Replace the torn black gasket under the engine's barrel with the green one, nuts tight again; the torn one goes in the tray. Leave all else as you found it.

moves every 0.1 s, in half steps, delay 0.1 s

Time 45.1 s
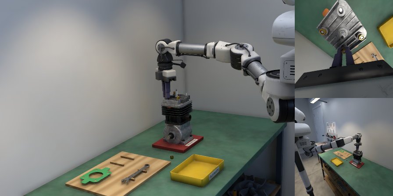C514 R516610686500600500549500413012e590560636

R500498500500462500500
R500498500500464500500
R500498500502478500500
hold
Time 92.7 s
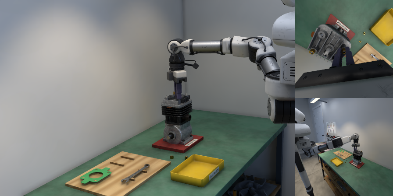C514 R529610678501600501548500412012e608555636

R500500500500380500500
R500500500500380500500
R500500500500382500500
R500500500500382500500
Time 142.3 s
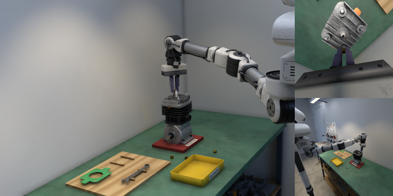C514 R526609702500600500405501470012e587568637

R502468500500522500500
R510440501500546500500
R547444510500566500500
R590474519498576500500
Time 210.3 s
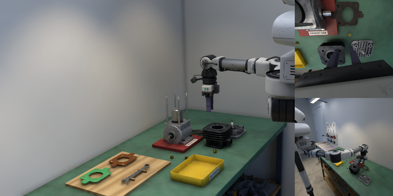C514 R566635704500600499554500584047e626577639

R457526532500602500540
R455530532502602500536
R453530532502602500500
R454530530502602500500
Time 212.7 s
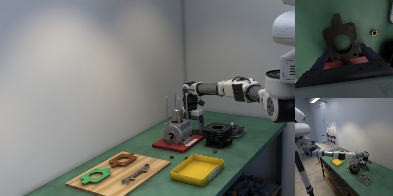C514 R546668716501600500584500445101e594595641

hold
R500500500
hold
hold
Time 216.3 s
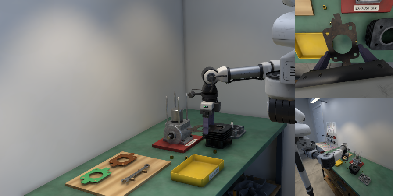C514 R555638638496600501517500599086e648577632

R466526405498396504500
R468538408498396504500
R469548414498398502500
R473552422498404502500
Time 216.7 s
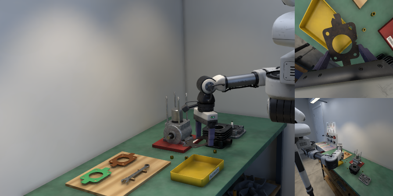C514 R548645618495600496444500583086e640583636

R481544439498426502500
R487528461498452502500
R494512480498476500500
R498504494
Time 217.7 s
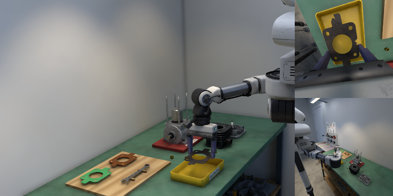C514 R545652609496600493416501555086e633588638

R490550505
R494558501
R500552500
R500540502
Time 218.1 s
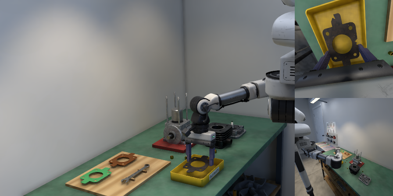C514 R543663610497600494416501554086e631593639

R500524500
R500512500
hold
R500502500
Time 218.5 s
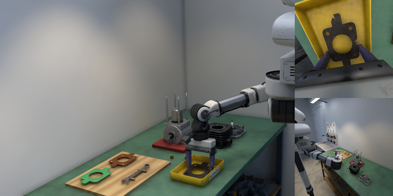C514 R543668610497600494416501554086e631594639

Re504508500
hold
hold
R500500500498500500510
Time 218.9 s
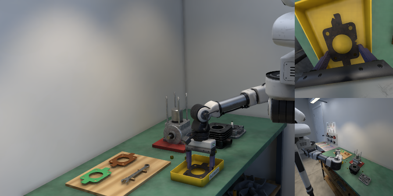C514 R543668610496600494416500554086e631596639

R500500500500500500506
R500500500500500500500
hold
hold
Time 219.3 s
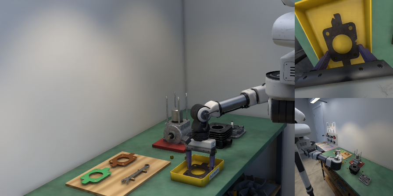C514 R543668610496600493416501554092e631596639

hold
R500498500
R500484500
R500466500
R500444500
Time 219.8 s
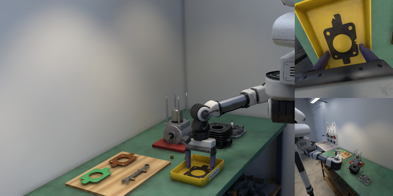C514 R543666610496600493416501554092e631594639

R496432500500500500460
R470440505494500502460
R440456507489500507460
R407474510485500509500
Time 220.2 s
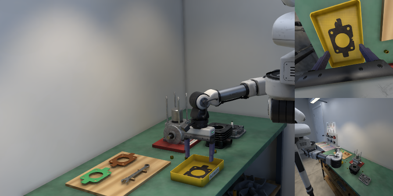C514 R539653610495599491416501554087e628589640

R387486512481500512466
R377492512479500514500
R375494515479502516500e412540503
R375494513479502516500e414538499
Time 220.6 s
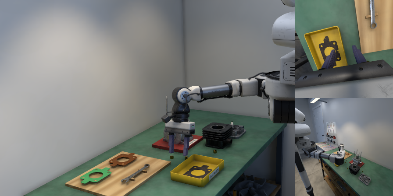C514 R516650613487596477416501554048e610595642

R375494513479500516500e409536494
R375494513481500514500
R373494513481500514500
R373494513479502516500
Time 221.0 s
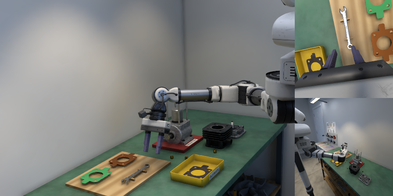C514 R489649615478590463416502554046e589601639

R375494513479502516500
R378496510481502514500
R388496507483500513500
R416498505489500511500
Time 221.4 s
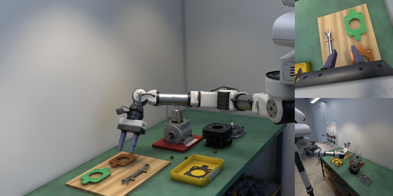C514 R463647618469581450416502554046e568604631

R446498505493502507500
R474498504496502504500
hold
hold
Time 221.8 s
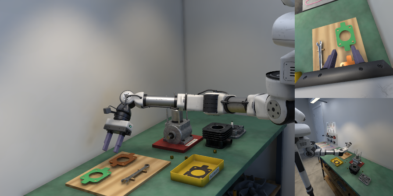C514 R454647618466577445416501554046e561605628

hold
hold
R494514497
R487530491
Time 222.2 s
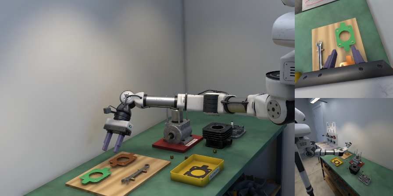C514 R454647618466577446416501554046e561605628

R481548484
R478556480
R482554481
R489542489
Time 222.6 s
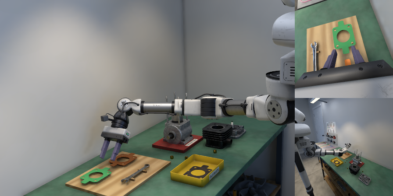C514 R450657615466577446416501554046e556610624

R496532494
R498526496
R498518498
R500512500
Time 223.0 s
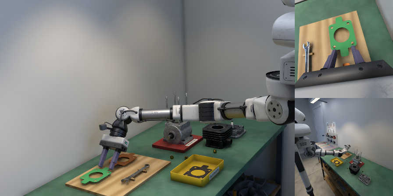C514 R449664614466577446416501554046e555612622

R500504500
hold
R500500500500500500466
R500500500
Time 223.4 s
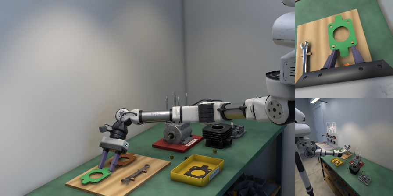C514 R448665613466577446416501554046e555612622

hold
hold
hold
hold
hold
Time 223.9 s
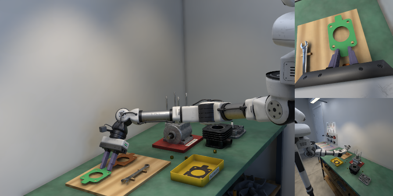C514 R448665613466577446416501554024e555612622

hold
R500486500
R504470502500504500500
R523454514500520500500
R549442530500540500500
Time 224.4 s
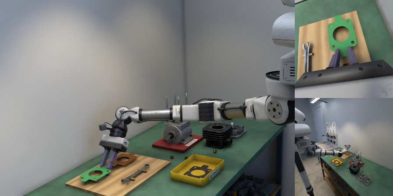C514 R449661614464577447417501556024e560611626

R570432542500560500500
R582428545498572500500
R584428541498576500500
R581428537498578500500e619444532
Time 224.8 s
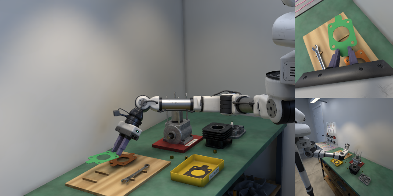C514 R464646623444577469451500587024e590604639

R573428536498578498500
R567428536498578498500
R561430537498578498500
R556430539498580500500e530442501
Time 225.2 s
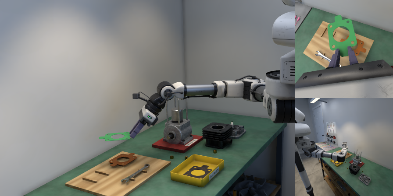C514 R479631631436577504506500600024e607589642

R550430542500580500500
R544430544500580500500
R542438547500580498500
R542444551500580498500
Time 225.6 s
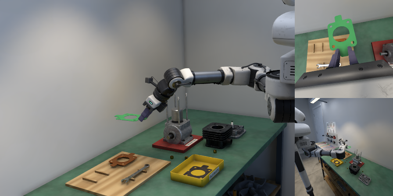C514 R490616640448576539560500580024e606577641

R545454554500580498500
R547462556498582498500
R549474562498582498500
R552484566500580498500e461468487
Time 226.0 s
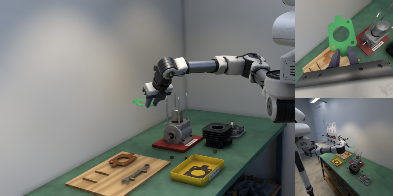C514 R500606652478576561594500534024e598569640

R554492570500580498500e466456483
R558496573500580500500e469468487
R557498576500576500500e471474488
R552502574500568500500e471478488
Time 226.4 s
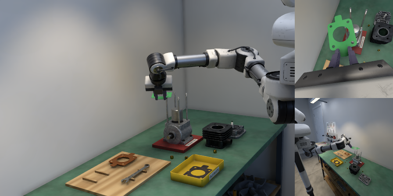C514 R512605667515577563597500476024e592562637

R541498557500550498500e477486490
R527498536500532500500
R511498517500514500500
R502500506500504500500
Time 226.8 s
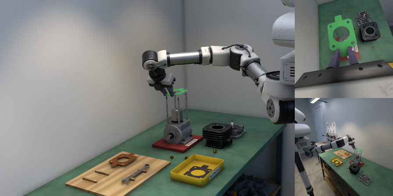C514 R520605678535576554584500446024e588560635

hold
hold
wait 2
R500504500
R500506502502500500500
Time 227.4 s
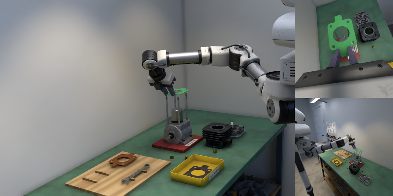C514 R520605678536576554584499445024e588561635

R500508504
R500506502
R500508500
R500512500
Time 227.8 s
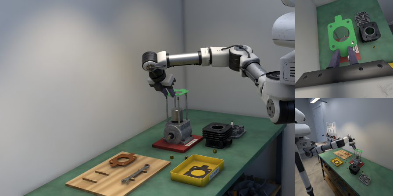C514 R520606678536576554584500445024e588561636

R500516502
R500518500
R500528500
R500538500e498506502
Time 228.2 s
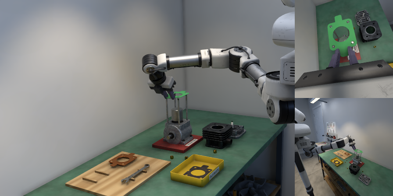C514 R520610678536576554584500446024e588563636

R500542500e496496498
R500542500e496502500
R500536500500500500500e498510502
R502530500
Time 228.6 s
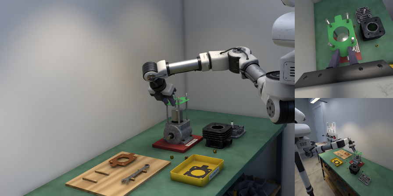C514 R520619678536576555584500445024e588564636

R500520498
R500512500
R500506500
hold
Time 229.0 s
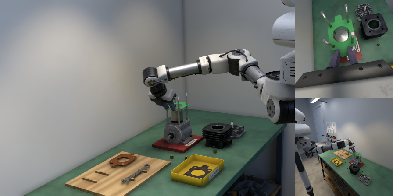C514 R520622678536576555584500445024e588565637

hold
hold
R500508500
R498516500
R498524500
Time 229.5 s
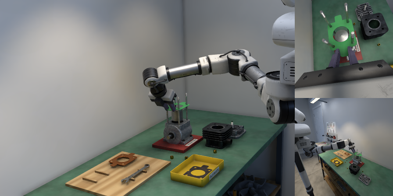C514 R520624678536576555584500445024e587566637

R500528500
R500534500
R500540500
R500546500
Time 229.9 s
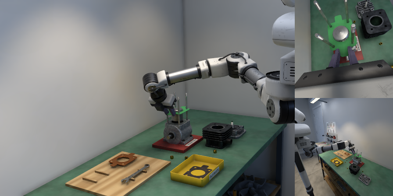C514 R520630678536576555584500445024e587570638

R500544500
R500538500
R500530500
R500520500
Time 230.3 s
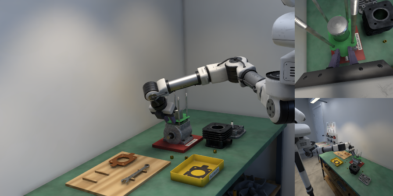C514 R520639678536576555584500445024e586574638

R500512500
hold
hold
hold
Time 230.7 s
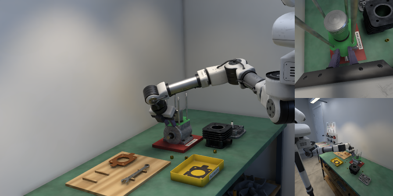C514 R520641678536576555584500446024e586575638

R500500500500500500513
hold
hold
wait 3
R498490498
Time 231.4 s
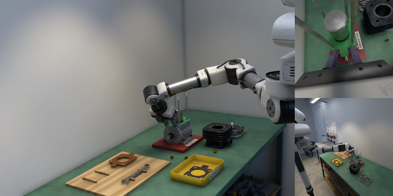C514 R520641678536576555584500446037e586575638

R495476492
R495460484500496500480
R494450478498490502500
R508454473494468502500
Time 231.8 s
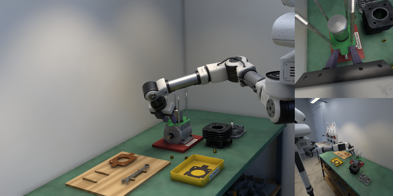C514 R518634675533576556586500448037e587571638

R529474467486438505500
R547492464480416506500
R555500459478404504500
R557504459476400500500
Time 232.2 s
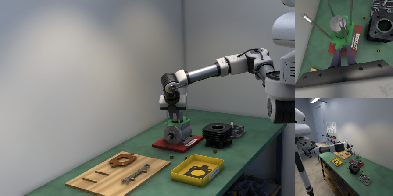C514 R527630668500584555600500501017e615565638

R559506463475398494500
R558506473479400492500
R557508485481404490500
R556512495485406487500
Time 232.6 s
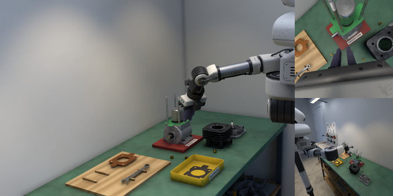C514 R539632662474592530574499567017e643569632

R557512507489408485500
R558514517490406481500
R561518531494402478500
R563520539498400478500
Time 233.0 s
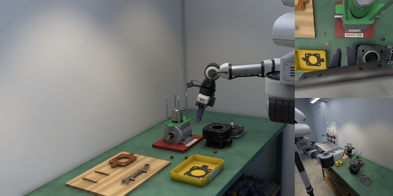C514 R551635665475597504515500599017e650575630

R566520545502398476500
R566520549506398477500
R565522551512398479500
R563520551514404481500
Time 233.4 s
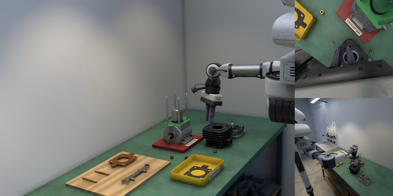C514 R565639675492600495444500583017e647578632

R548514540513424485500
R532508527509450491500
R515504513506474496500
hold
